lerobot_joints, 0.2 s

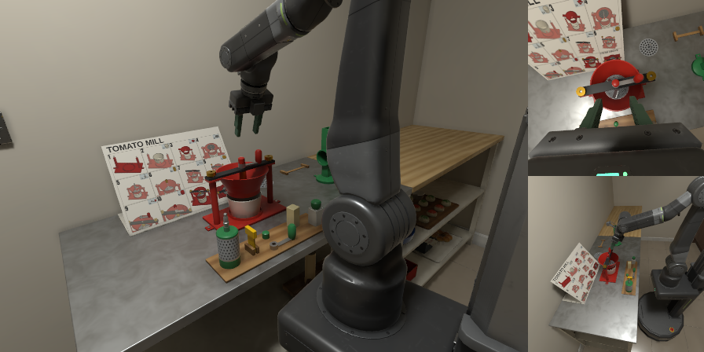R joints 7 10 97 -6 49 13, 495 -132 306, 39 -12 -91, -28 -96 0, 48. Torso joints 483. Base. Camera -106 421 475, 65 -67 -36, -73 -69 -4
{"j1.pos": 6.5, "j2.pos": 9.9, "j3.pos": 96.9, "j4.pos": -5.7, "j5.pos": 49.4, "j6.pos": 12.8, "grip.pos": 44, "t1.pos": 482.7, "forward.pos": 0.0, "left.pos": 0.0, "turn_left.pos": 0.0}

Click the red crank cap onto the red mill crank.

{"j1.pos": 6.5, "j2.pos": 9.7, "j3.pos": 96.7, "j4.pos": -5.6, "j5.pos": 49.9, "j6.pos": 12.7, "grip.pos": 44, "t1.pos": 482.7, "forward.pos": 0.0, "left.pos": 0.0, "turn_left.pos": 0.0}
